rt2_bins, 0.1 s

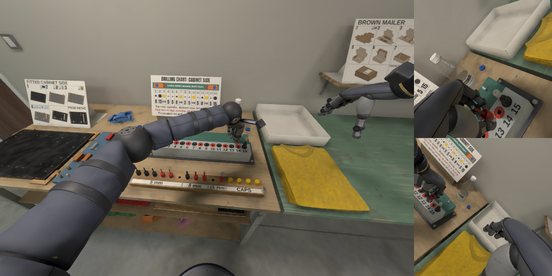R 480 -400 336, 0 0 -100, 98 17 0, 96, tips 15 -12 123, 21 106 124, 4 106 125, -13 107 122, -28 104 102. L 628 -145 136, -1 0 -100, -89 46 1, 8, tips 15 -33 124, 21 -61 126, 4 -52 125, -13 -50 122, -28 -52 110. Base. Camera 134 -1 580, 75 0 -66, -1 -100 0

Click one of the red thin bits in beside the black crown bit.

0 128 128 128 128 128 128 0 128 128 128 128 128 128 128 128 128 128 128 128 128 128 128 129 127 121 128 128 128 255 128 128 128 128 128 128 128 128 128 128 128 128 128 128 128 128 128 128
